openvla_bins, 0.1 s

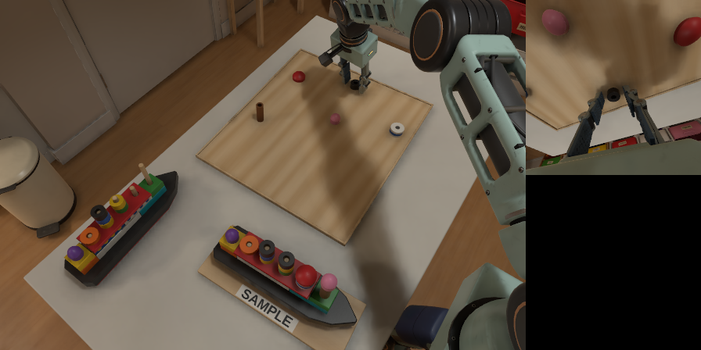R 252 -258 1043, 23 35 91, -71 -57 41, 44. Base. Camera 767, -2 -55 -83

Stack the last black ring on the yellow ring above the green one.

128 128 128 128 128 128 27 128 128 128
